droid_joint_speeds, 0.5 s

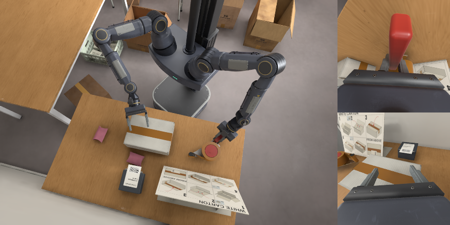R joints 15 76 50 96 12 -18 92, 576 138 153, 53 76 -38, 82 -57 0, 90. L joints 95 33 30 113 -134 -21 51, 309 515 53, 59 -10 -80, 16 99 -1, 22. Torso joints 504. Base. Camera 688 476 1226, -25 -24 -94, -67 74 -1

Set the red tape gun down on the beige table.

[0.00, 0.01, 0.00, 0.00, -0.01, 0.00, 0.00, 0.18, 0.02, 0.21, 0.05, -0.06, -0.05, 0.15, -0.07, 0.47, 0.003, 0.000, 0.000, 0.000]
